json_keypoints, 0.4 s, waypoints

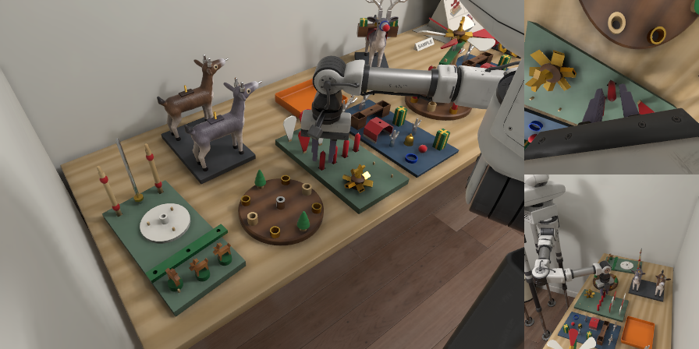R 699 5 57, 1 0 -100, 51 86 0, 28. Base. Camera 43 370 679, 71 -22 -67, -33 -94 -4
{"arm": {"points": [698.2, 5.1, 177.0, 686.9, -15.7, 56.9, 711.2, 25.4, 57.0]}, "base": [0.0, 0.0, 0.000]}

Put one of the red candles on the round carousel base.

{"arm": {"points": [698.2, 5.0, 176.6, 694.0, -3.9, 56.6, 704.2, 13.4, 56.6]}, "base": [0.0, 0.1, 0.000]}
